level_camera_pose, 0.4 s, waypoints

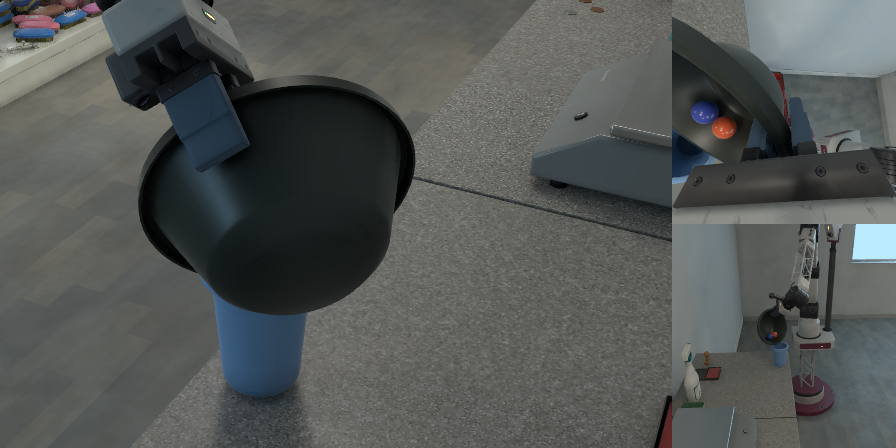R -61 303 599, 43 60 -67, -33 -58 -74, 16. Camera 592, 2 51 86, 100 -4 0
R485576400543560433467442426016

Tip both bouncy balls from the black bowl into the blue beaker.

R484575401544559432466440427000
